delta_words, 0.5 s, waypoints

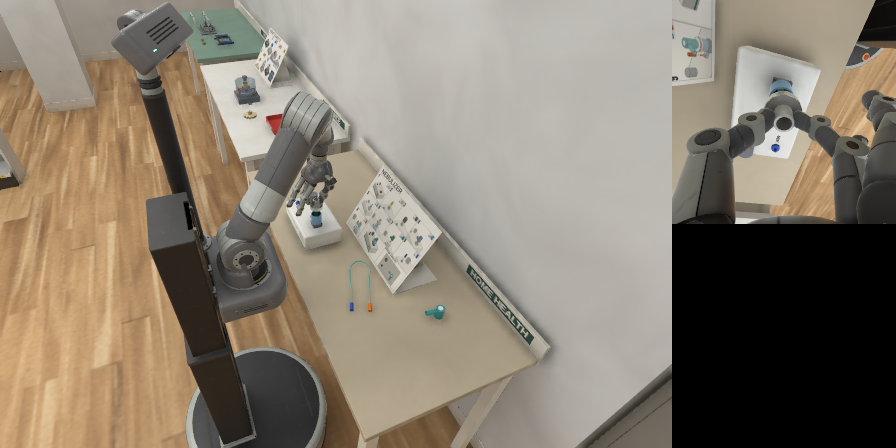R -50 959 1199, -5 100 -3, -82 -5 -57, 16, tips 0 -21 175, 30 95 176, 0 18 177, -30 99 175. Base. Camera 1169, 2 67 74, 100 -3 0

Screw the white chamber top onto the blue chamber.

R down 28 near 1 tipright 1 close 15t500524489i500500500m500463480r500499501
